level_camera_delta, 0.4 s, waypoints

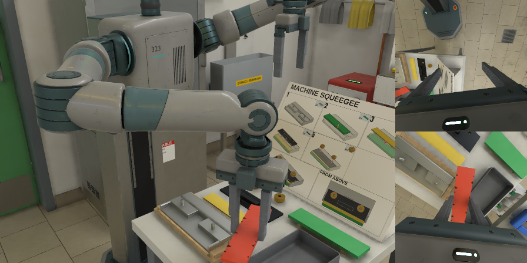R 95 492 629, -1 100 1, 91 1 -42, 47. L 279 283 1145, 0 100 0, 66 0 75, 128. Base. Camera 579, -1 39 92, 100 2 0

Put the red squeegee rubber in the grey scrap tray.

R563512456498555500490 L500500500500500500500 B500500500
